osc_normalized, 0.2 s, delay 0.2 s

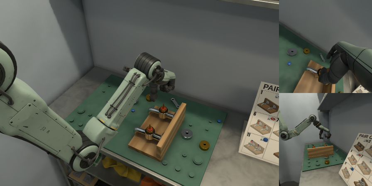R 625 -17 164, 0 0 -100, 99 10 0, 24, tips 23 26 129, 22 87 130, 8 52 90, -13 49 79. Base. Camera 7 -443 841, 56 49 -66, 64 -77 -3

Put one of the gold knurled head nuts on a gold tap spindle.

[0.003, 0.004, -0.002, 0.000, 0.000, 0.000, 0.58, 0.000, 0.000, 0.000, 0.000, 0.000, 0.000, 0.000, 0.000, 0.000, 0.000, 0.000, 0.000, 0.000, 0.000, 0.000]
